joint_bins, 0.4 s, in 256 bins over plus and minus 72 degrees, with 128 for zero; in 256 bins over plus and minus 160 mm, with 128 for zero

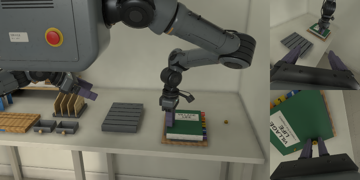R joints 29 61 -61 109 -70 -33 48, 326 -323 59, 0 0 -100, -97 23 0, 23. L joints -38 18 -22 144 -39 -44 -171, 224 -16 238, 39 -73 -56, -88 -47 0, 94. Torso joints 525. Base. Camera -711 -369 673, 90 17 -41, 17 -98 -4

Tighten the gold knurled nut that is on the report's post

134 129 120 128 131 130 44 62 128 128 128 128 128 128 128 255 128 128 128 128
